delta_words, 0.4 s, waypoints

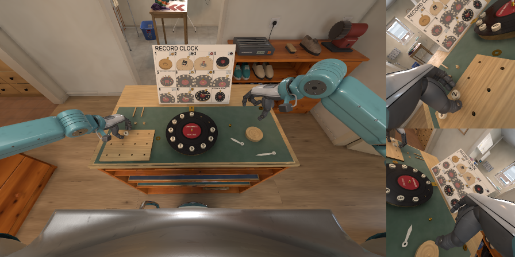R 233 375 351, 0 100 0, -51 -1 86, 47, tips 15 5 124, 15 89 124, 6 43 74. L -327 514 340, 0 100 0, -27 0 -96, 36, tips 16 -21 124, 24 -72 125, 7 -72 125. Base. Head 0 55. Camera 551, 0 82 57, 100 0 0

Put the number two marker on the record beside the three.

R right 0 close 1t500500500i500500500m500500500 L down 3 close 14t499494500i500508500m500508500 B500500500 E499500
